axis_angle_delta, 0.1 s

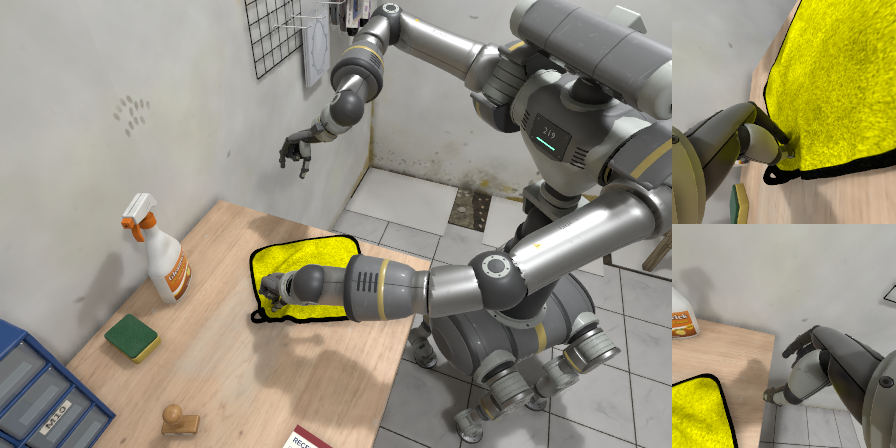R 610 -296 1062, 37 20 -91, 47 -88 0, 33, tips 12 8 105, 12 71 105, 5 36 63, -8 34 55, -18 33 50. L 745 -58 894, 43 -1 -90, 0 100 -1, 0, tips 11 -33 105, 14 -45 106, 5 -37 56, -8 -34 50, -17 -34 46. Camera 804 466 1653, -26 -66 -71, -92 38 -1

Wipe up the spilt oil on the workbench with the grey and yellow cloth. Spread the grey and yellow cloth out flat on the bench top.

right position: 0.1 0.0 0.0; gripper: 3.3; thumb: 0.0 0.0 0.0; index: 0.0 0.0 0.0; middle: 0.0 0.0 0.0; ring: 0.0 0.0 0.0; little: 0.0 -0.1 -0.1
left position: 0.0 0.1 1.1; rotation: 0.81 0.58 -0.10 0.3; thumb: 0.8 -3.9 -2.5; index: 1.0 4.0 -2.9; middle: 0.1 0.0 -0.2; ring: -0.1 0.0 -0.1; little: 0.0 0.0 -0.2
